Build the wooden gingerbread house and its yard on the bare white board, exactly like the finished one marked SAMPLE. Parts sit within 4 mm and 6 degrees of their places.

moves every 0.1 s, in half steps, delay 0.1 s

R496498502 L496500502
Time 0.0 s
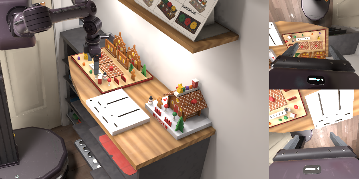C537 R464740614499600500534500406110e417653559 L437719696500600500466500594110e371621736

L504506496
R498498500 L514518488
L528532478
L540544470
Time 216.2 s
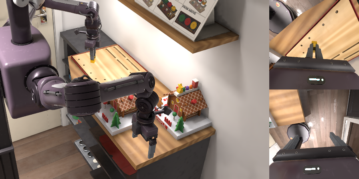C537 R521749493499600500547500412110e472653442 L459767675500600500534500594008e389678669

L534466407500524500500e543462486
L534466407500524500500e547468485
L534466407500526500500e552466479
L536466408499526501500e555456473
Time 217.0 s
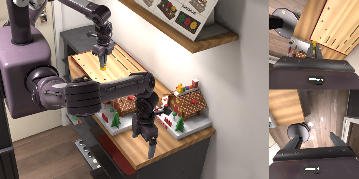C537 R521749493499600500547500412110e472653442 L476753634500600500567500575008e411661658

L533466408500526500500e558468451
L534466407499526499500
L536466408499522499500e554470441
L534468413500520500500e551464432
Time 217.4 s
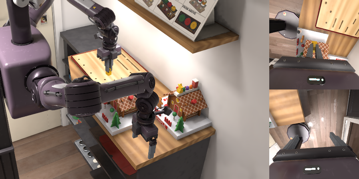C537 R521749492499600500547500412110e472653442 L485745614500600501580500561008e423654647

L530476420500514500500e546476438
L526488429e541494451
L517498449
L510504468
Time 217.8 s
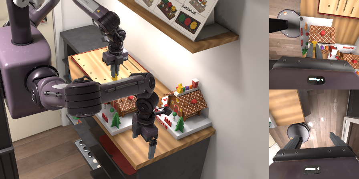C537 R521749492499600500547500412110e472653442 L492741596500600501584500554008e432651635

L504504484
hold
hold
L496498501
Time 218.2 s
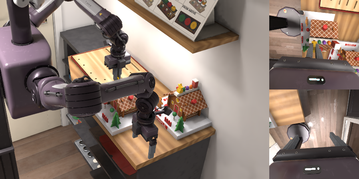C537 R521749493499600500547500412110e472653442 L493742593500600501584500554008e433651634

hold
hold
L496498504
L494500506
hold
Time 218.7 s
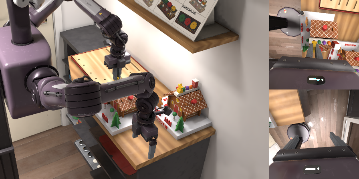C537 R521749492499600500547500412110e472653442 L493742594500600501584500554008e433651635

hold
L497498500
hold
L497502500
L497510500499500499500
L497514500
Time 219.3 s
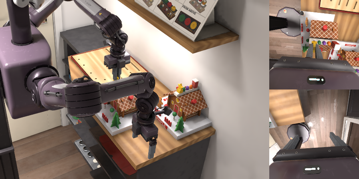C537 R521749492499600500547500412110e472653442 L493743594500600500584500554008e433652635

L497514500499500499500
L497512500
L497512500
L497512500
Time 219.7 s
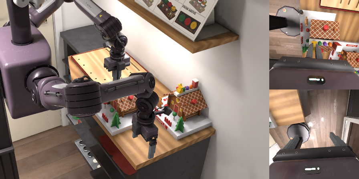C537 R521749493499600500547500412110e472653442 L493746594500600500584500554008e434654636

L497512503
L499510501
L497504500
hold
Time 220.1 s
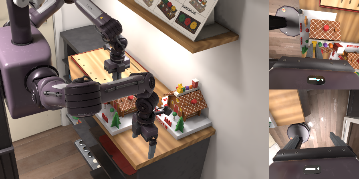C537 R521749492499600500547500412110e472653442 L493749594500600500584500554008e434655636

hold
L496498501500500500510
hold
hold
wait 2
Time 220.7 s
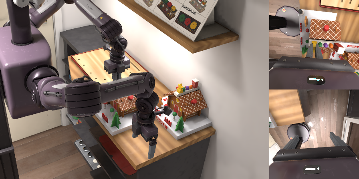C537 R521749492499600500547500412110e472653442 L493749594500600500584500554010e434655636

hold
L497496500
L496474501
L494450506499502499522
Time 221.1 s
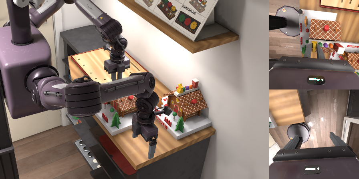C537 R521749493499600500547500412110e472653442 L493748594500600500584500554018e434654636

L480434525494508497500e460466517
L466426545492516497500
L460426554492520497500
L462436552492520497500
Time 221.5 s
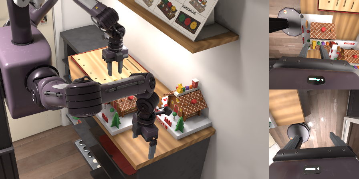C537 R521749492499600500547500412110e472653442 L488733600502600495588500547040e421647643

L473452538493514499500
L483468523497506500500
L491486511
hold
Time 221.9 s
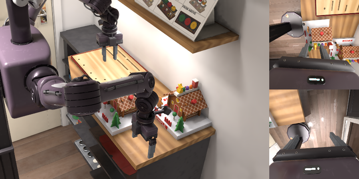C537 R521749493499600500547500412110e472653442 L483723608503600491592501539040e413645646

L496500501
L496498501
hold
hold
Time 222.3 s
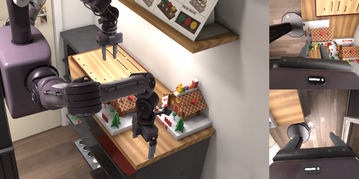C537 R521749492499600500547500412110e472653442 L483723608503600491592501539040e413645646

hold
hold
hold
hold
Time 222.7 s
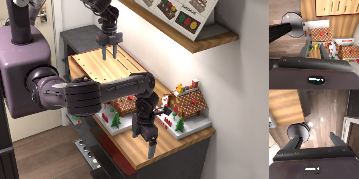C537 R521749492499600500547500412110e472653442 L483723608503600491592501539040e413645646

hold
hold
hold
hold
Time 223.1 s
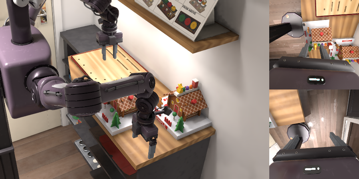C537 R521749493499600500547500412110e472653442 L483723608503600491592501539040e413645646

done
